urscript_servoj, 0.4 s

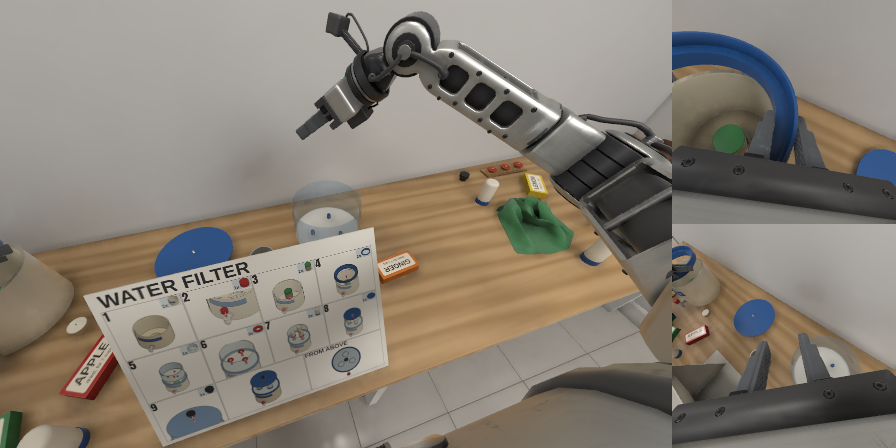R joints 71 44 -55 99 -100 63 -1, 558 -106 363, 49 58 -65, 77 -64 0, 35. L joints 39 66 -47 75 -136 32 36, 591 535 180, 78 21 -59, 26 -97 -1, 23. Torso joints 481. Base. Camera 117 -24 575, 66 -20 -73, -29 -96 0
servoj([1.2398, 0.7635, -0.9662, 1.7338, -1.7477, 1.1082, -0.0161]) # right
rq_move(174) # right
servoj([0.6791, 1.1455, -0.8170, 1.3071, -2.3773, 0.5506, 0.6320]) # left
rq_move(201) # left
set_torso([0.481])
set_base([0.000, 0.000, 0.0000])

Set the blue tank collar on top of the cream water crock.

servoj([0.6643, 1.1167, -0.8077, 1.3263, -2.4495, 0.5695, 0.6861]) # left
rq_move(255) # left
set_base([0.000, 0.000, 0.0001])
